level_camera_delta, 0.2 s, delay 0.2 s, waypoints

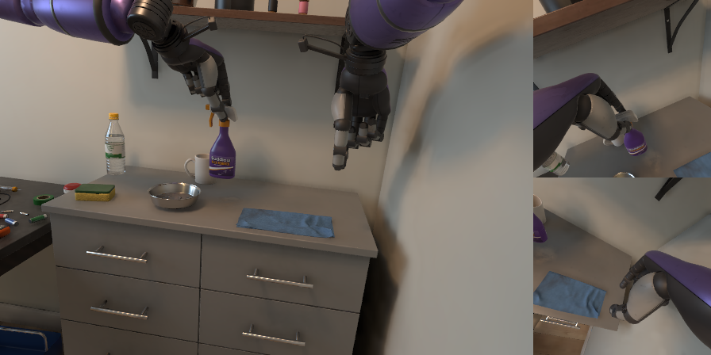R 211 201 886, -7 98 -17, 33 19 92, 36, tips 26 39 218, 26 126 220, 11 76 129, -17 70 116, -37 68 104. L -117 115 1054, 36 91 22, -14 28 -95, 7, tips 26 -57 218, 28 -102 219, 12 -79 109, -17 -74 98, -38 -74 89. Camera 553, 2 29 96, 100 -8 0

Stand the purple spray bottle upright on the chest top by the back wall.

R500501500499500500501t500499500i500500500m500500500r500500500l500500499 L551506514500503498493t504474492i503522492m500500500r500500499l501500500
